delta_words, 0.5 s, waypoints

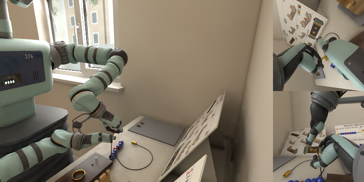R -93 347 526, 83 39 41, 56 -53 -64, 20, tips 14 17 91, 14 62 92, 5 37 62. L -93 329 554, 0 87 50, -98 -9 16, 0, tips 15 -33 91, 16 -45 92, 6 -38 53. Base. Camera 1242, 0 27 96, 100 0 0

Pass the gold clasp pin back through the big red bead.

R down 5 away 3 ccw 2 tipleft 1 close 10t501506500i500491500m500500500 L right 0 tipaway 0 open 1t501490494i501511493m500500501 B500500500
